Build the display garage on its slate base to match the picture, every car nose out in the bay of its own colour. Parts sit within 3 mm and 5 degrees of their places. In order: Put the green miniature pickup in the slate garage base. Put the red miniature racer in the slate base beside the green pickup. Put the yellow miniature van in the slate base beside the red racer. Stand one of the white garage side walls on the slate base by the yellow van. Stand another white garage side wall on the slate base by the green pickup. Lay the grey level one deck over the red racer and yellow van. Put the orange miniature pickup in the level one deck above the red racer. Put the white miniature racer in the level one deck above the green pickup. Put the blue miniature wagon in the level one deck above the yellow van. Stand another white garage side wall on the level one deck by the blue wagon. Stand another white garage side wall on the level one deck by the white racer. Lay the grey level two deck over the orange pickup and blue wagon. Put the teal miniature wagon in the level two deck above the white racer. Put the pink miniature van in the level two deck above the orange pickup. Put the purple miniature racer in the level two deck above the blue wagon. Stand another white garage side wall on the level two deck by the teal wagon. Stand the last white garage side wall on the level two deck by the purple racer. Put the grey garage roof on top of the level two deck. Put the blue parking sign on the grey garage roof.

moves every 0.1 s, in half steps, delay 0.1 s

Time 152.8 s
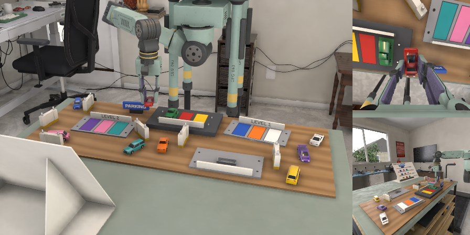C526 R485637568499600500402499517029e441580646

R619502463499518498500e493506376
R602508468499514498500e497516385
R581514475499510498500e503514407
R552524484499508498500e502512440
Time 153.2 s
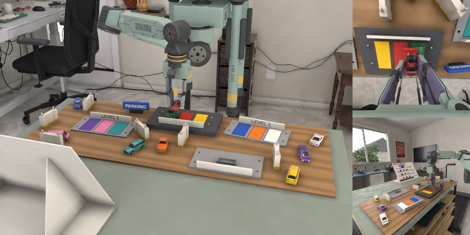C526 R504638562499600500404499527029e440581627

R526528491
R511520495
R502508499499500498500
R500500500
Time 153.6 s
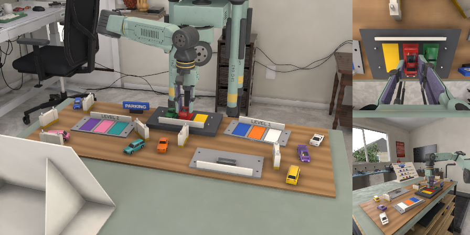C526 R509643560500600500404500529029e440583618

hold
hold
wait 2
R500508500
R499516498
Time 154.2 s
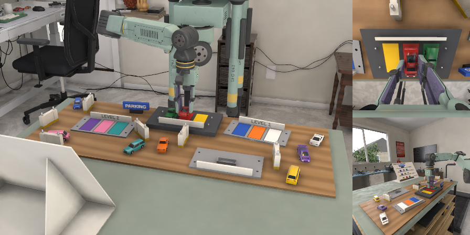C526 R509643560500600500404500529029e440583618

R499524498
R500522500
R500518500
R500510500
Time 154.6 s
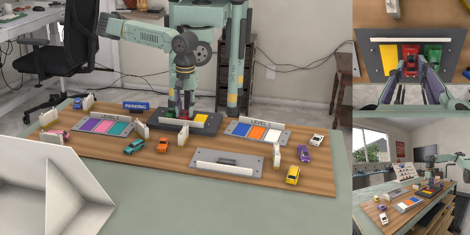C526 R509648560500600500404500529029e440585618

hold
R500500500500500500510
hold
hold
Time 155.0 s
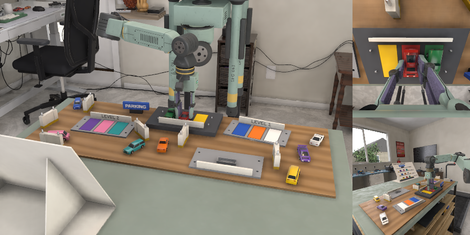C526 R509648560500600500404500529037e440585618

hold
hold
hold
R500484500
R502470499
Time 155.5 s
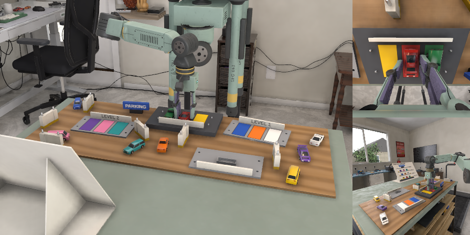C526 R509647560500600500404500529040e440585618

R502458499
R505456496500500500508
R514462483
R527470466e518486453
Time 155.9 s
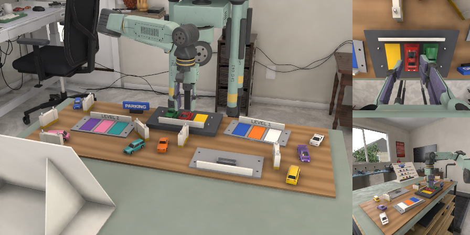C526 R510639559500600500404500529042e441582618

R546482445500502500500e522510412
R561492429500504500500e533510391
R574498415e551496383
R579498406500504500500e564492387
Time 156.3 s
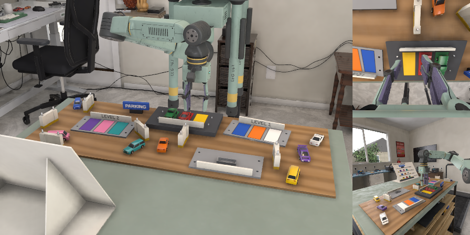C526 R522636544500600500405500531048e449581596

R582500403500504500500e568518382
R583502402498504501500e575524388
R583502402497504499500
R582500403497504499500
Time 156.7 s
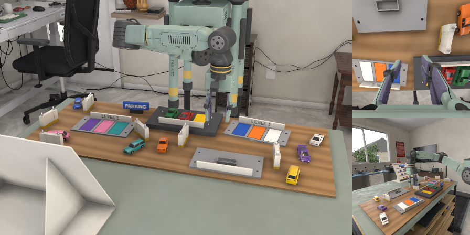C526 R537636527500600501406499533048e460583578

R582500403497504499500
R583500402497504499500
R583500400496506500500
R583500400
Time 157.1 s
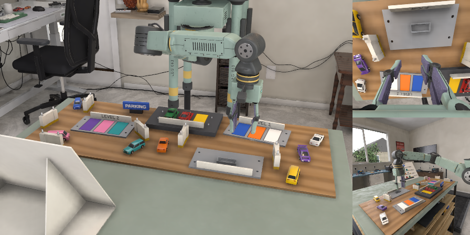C526 R554636507500600502407500536048e480584562

R583500400498504501500
R582500403498504501500
R577502407497504499500
R571502414496504500500
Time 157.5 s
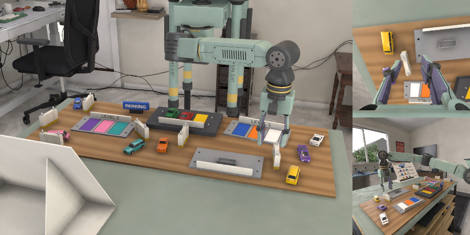C526 R571636487500600502408499539048e505586551

R556508429
R541518449496502500500
R520528471
R507530486
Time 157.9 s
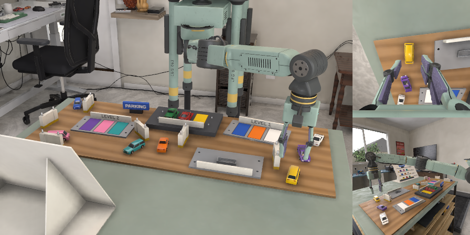C526 R583639475500600501409499541048e532592547

R499520494
hold
hold
hold
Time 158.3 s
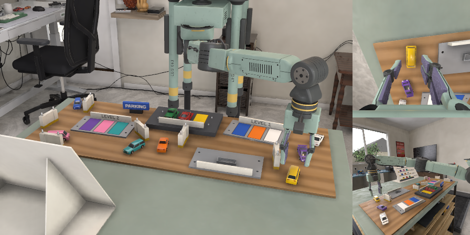C526 R583642474500600500409500541048e531593547

hold
hold
R500512500
R500524500
R500538500
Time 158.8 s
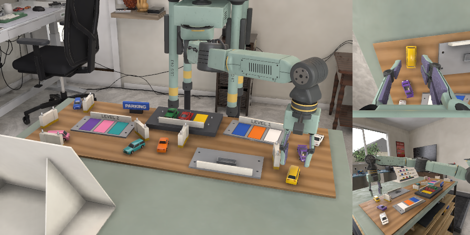C526 R583643474500600500409500541048e531593547

R500542500
R500540500
R497532499500502500476
R499520498
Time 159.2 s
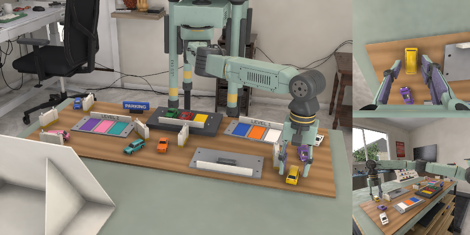C526 R583651474500600500409500541048e529597546

R500510500500500500500
hold
hold
hold
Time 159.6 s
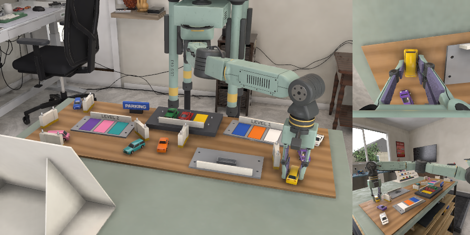C526 R583653474500600500409500541030e528598546

R500480500
R500458500
R499436503500500500490
R496428506
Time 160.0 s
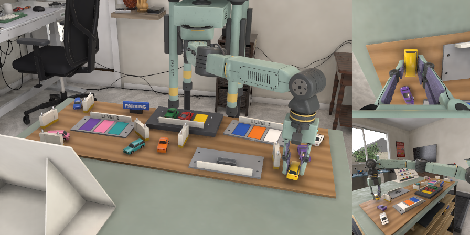C526 R582645474500600500409500541029e530595547

R486434522
R471448539500498500500
R451470561500496500500
R436488583502496499500
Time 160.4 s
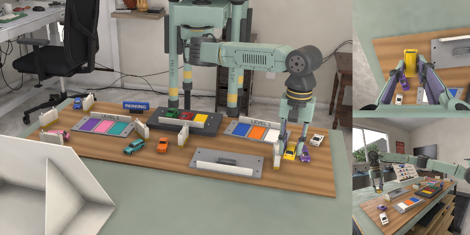C526 R577635481500600499408500540029e517588549

R426500600502496499500e360470535
R420502610504496500500
R419504613504496500500
R419506613504496500500
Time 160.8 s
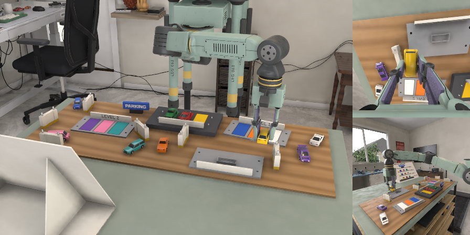C526 R561635503500600499407500537029e489582558

R419508613503494501500
R417508613503494501500
R417510615504496500500
R417512615504496498500
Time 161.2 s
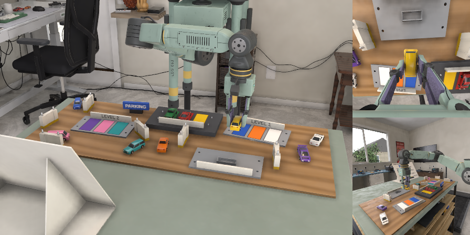C526 R547636523500600499406500534029e473580569

R420514610504494498500e411516590
R418518611503494501500e414520597
R429520597503496501500e430522590
R443520580
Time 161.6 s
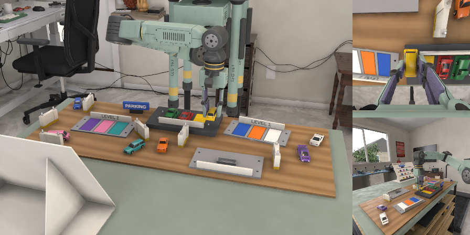C526 R529640547500600499405500531029e450582593

R460518557503498501500
R475514537
R488508516
R495504504
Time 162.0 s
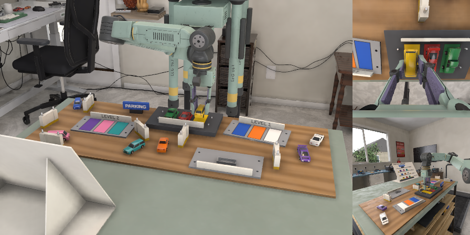C526 R523642556500600500405500530029e445585602

hold
hold
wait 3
R500508500500498500500
R501516502
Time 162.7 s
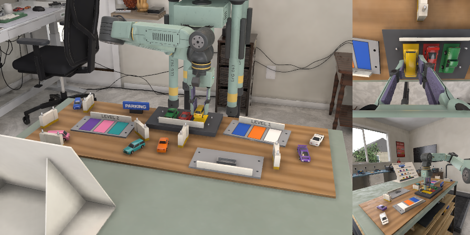C526 R522643556500600500405500530029e445585602

R501524502
R500524500
R500518500
R500508500
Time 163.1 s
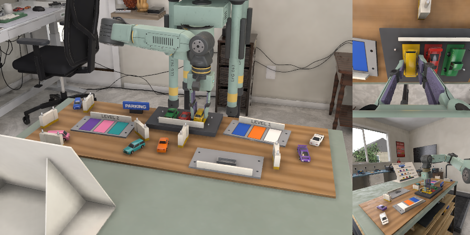C526 R522647556499600500404500529029e444587601

R500502500
R500502500500500500510
hold
hold
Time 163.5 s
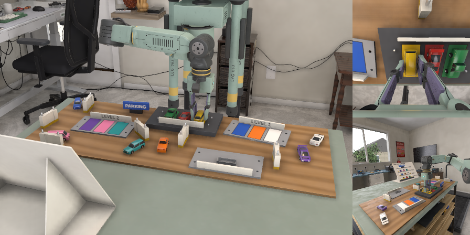C526 R522648556500600500404500529033e444587601

hold
hold
hold
R500486500
R500472500
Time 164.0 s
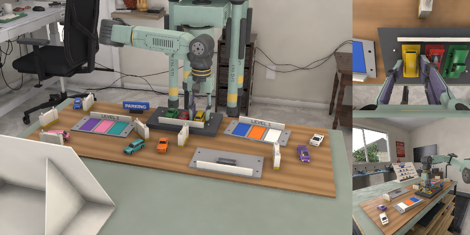C526 R522647556500600500404500529039e444587601

R499460498
R498456495500500500493
R493460484
R486470469
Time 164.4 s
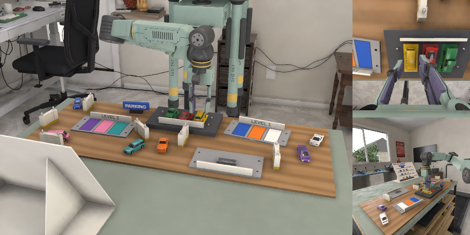C526 R522640555500600500404500529035e445584602

R473480449
R465486430
R458492416e507512475
R457496412500502500500e509516470
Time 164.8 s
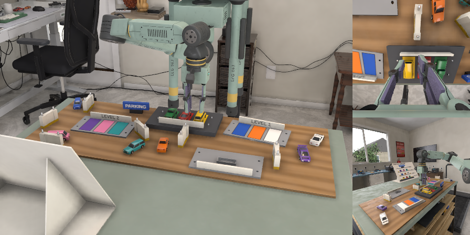C526 R516635544500600500404500529032e446583600

R457500416
R464500433
R476500451
R486500469
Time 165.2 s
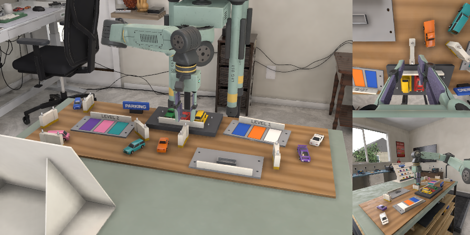C526 R508635527500600501405500530032e448586593

R494500485
hold
hold
hold
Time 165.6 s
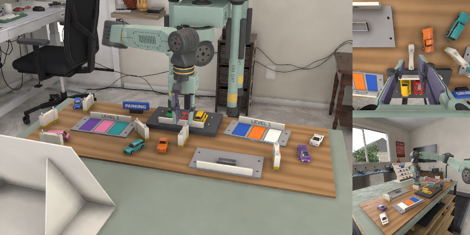C526 R507635525500600500405500530032e449586593

hold
R500512500
R500526500
R500538500
R498542501
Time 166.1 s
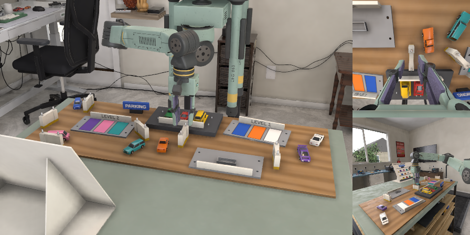C526 R507638525500600500405500530032e448587593

R498540501
R501532502500500500476
R501520502
R500510500
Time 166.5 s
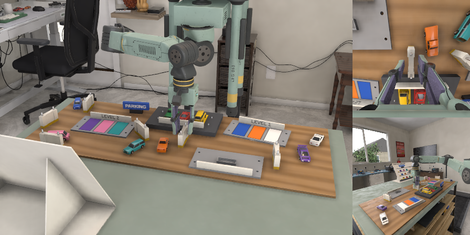C526 R507646525500600500405500530032e447591592

hold
hold
hold
R503478501
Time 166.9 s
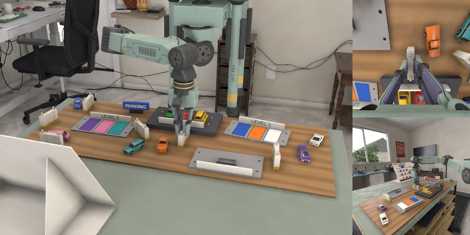C526 R507647525500600500405500530013e447591592

R504454505
R517436519
R531432536
R554442557
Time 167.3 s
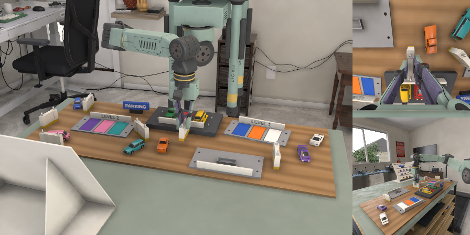C526 R509637528500600500405500530013e449585594

R568462575
R579482585e507478501
R576496582e508486494
R562516567
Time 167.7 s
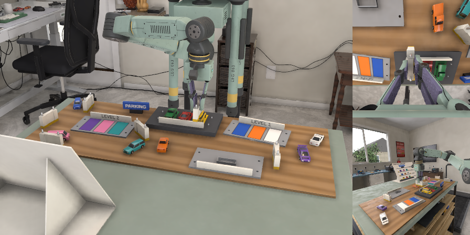C526 R521630541499600499405499530013e450580595

R544530550
R526536528
R511532510
R503522501
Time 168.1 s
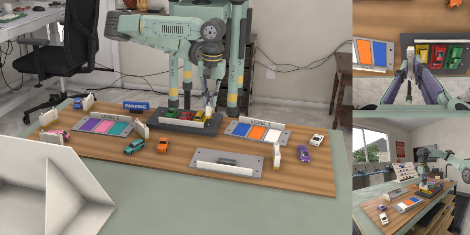C526 R531636552499600500405499530013e451580593

hold
hold
hold
hold
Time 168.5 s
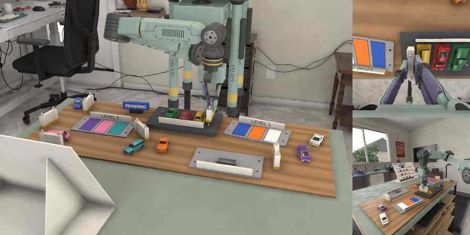C526 R531638552500600500405500530013e451581593

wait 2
R501502502
R501506502500498500500
R499508503
R498510501
R498510501
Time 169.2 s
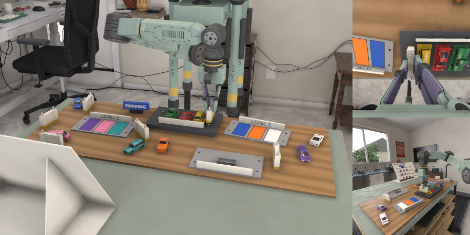C526 R531639552500600500404500529013e451581593

R500510500
R500510500
R500508500
R500506500
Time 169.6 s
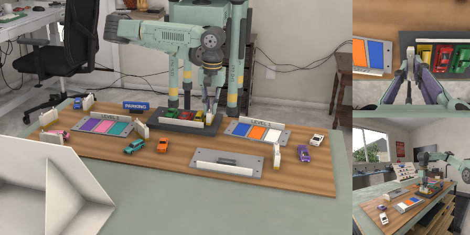C526 R531641552500600500404500529013e451582593

R500504500
hold
hold
R500502500500500500510
R500502500500500500509
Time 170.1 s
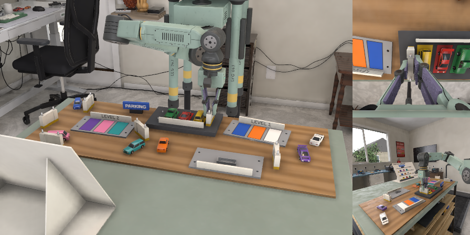C526 R531642552500600500404500529013e450582592

hold
hold
hold
hold
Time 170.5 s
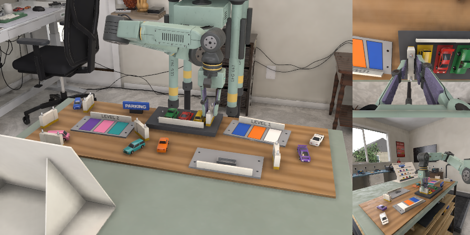C526 R531642552500600500404500529022e450582592

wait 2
R500484500
R500468500500500500506
R500456500
R495456498500498500500
R480462494500492500500
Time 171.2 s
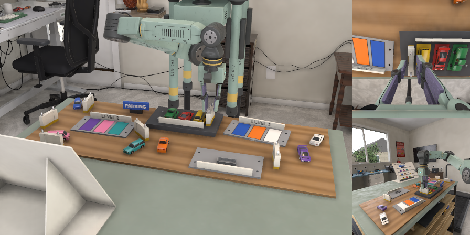C526 R531636552500600500404500529028e451579594

R459474492500486500500
R434486485500478500500
R414494479500470500500
R392498473500462500500
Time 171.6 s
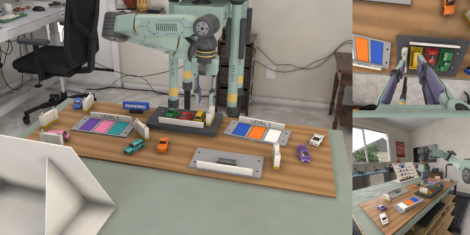C526 R524631550500600500402500520028e448582598

R378500471500458500500e467530563
R376502472501456502500e477504567
R373504471501456502500e484494564
R371504470499454503500e485508550
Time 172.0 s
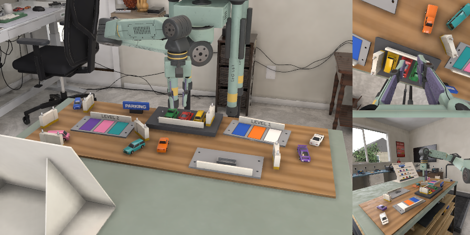C526 R497631544501600500401501487028e440588613

R370506468499454503500e491498543
R373506469499456503500e494500531
R371506470499456503500e493514518
R373506469500454500500e497502512
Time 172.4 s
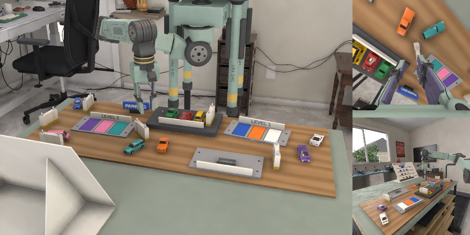C526 R474632538500600500408500460028e438589619

R373508469500454500500e502492504
R373506469499456503500
R374508468497456503500
R374508468499456503500
